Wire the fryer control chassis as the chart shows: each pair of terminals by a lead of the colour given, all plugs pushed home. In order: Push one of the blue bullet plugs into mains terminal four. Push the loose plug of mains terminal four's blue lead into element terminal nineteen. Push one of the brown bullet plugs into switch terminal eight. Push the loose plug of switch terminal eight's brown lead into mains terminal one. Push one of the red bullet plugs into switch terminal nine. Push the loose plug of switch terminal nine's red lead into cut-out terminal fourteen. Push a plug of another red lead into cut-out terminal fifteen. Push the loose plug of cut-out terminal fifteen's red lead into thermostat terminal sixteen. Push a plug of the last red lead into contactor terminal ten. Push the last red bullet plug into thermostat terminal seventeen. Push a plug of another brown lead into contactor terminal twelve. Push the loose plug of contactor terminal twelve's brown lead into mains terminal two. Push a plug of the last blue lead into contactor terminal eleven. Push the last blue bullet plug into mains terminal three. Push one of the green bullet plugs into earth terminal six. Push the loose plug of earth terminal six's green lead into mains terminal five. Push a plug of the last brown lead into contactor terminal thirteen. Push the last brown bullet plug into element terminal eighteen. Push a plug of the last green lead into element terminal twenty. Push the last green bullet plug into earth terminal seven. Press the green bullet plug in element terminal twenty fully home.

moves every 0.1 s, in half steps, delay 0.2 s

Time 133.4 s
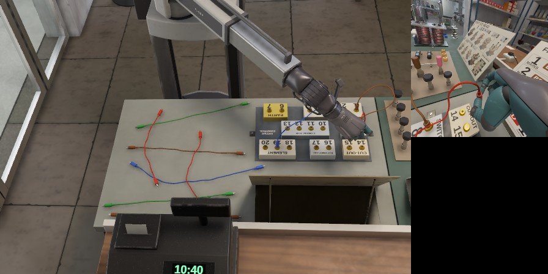C550 R593840523535590526564497424000t520537604i522558604m507533570r492528564l483531557e539794548

R515560508528500487500
R511566507524502491500
R505558506516502497500
R501544502508500501500
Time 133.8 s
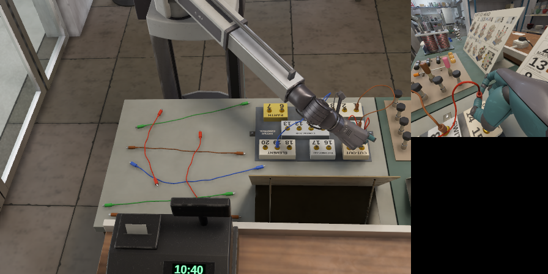C550 R599850527545577545565507424000t520537604i522558604m507533570r492528564l483531557e541807543

R500528500
hold
R497500500
hold
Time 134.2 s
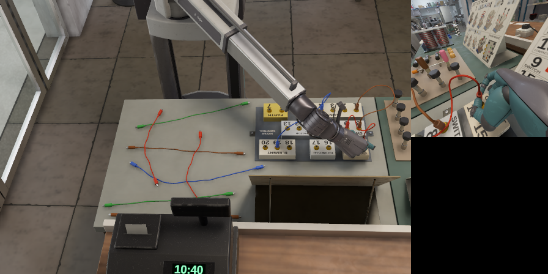C550 R600861528546573551564512424000t520537604i522558604m507533570r492528564l483531557e542817541

Rt502511494r500501498
R500502500494500505500t502518488i501482486m500500501r500501499l501500502
R500506500485500510500t503523483i503478480l501500501
R500508500486500509500
R500508500t504525481i505478482m500500499
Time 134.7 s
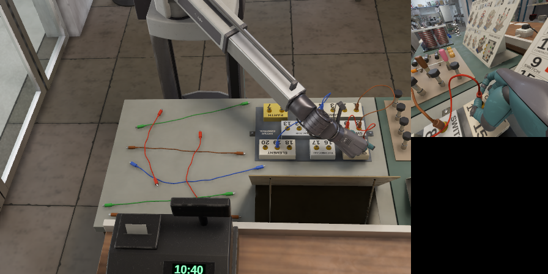C550 R600861528545574549564512424000t520537604i521558604m507533570r492529564l483531557e543816542

R499510498t503525481i506479483r499500498
R499512498t502525481i505479484
hold
R497506500
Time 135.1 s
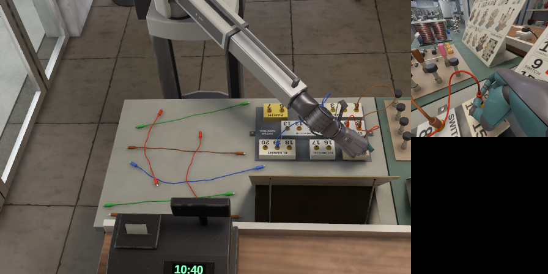C550 R600863528542579545564510424000t522536604i519556602m507533570r492529564l483531557e544817544

hold
hold
R498514501
R498522501
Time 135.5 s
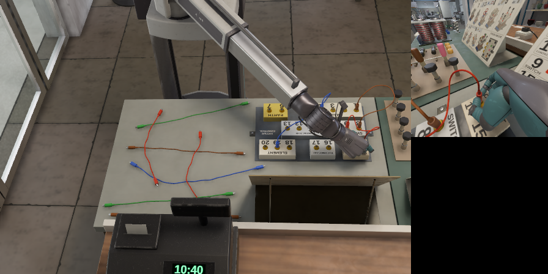C550 R600864528542579545564509424000t522537604i519556602m507533570r492529564l483531557e544817544

R500528503
R498530504t498525482i505479483
R497524505
hold
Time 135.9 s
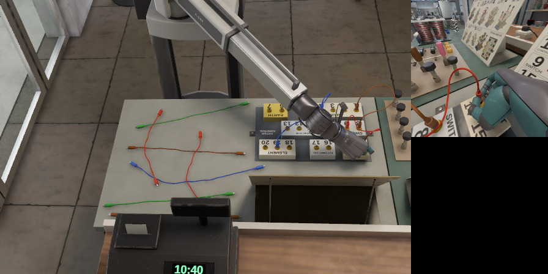C550 R601866528542579544564509423000t524537604i520556601m507533570r492529564l483531557e545819544

R499518506
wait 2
R498510504
R498504504
R498504504
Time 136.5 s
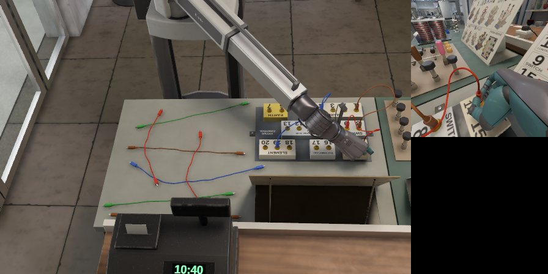C550 R600866528543579544563509423000t524537604i520556601m507533570r492529564l483531557e544820544

R498504504
hold
hold
R498506504t500520486i504484488r500500499
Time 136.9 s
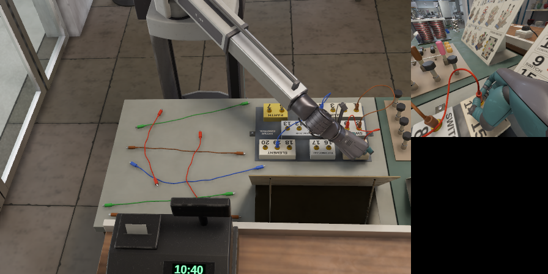C550 R600866528542579545564509423000t522537605i519556602m507533570r492529564l483531557e544819544

R498508504t499507496i501494497l501500500
R497508503t500499500i500501500r499500500l499500500
Rr499500500l500500501
R498506501t500499500r500500499l501500500
Ri500500501r501500500l501500500
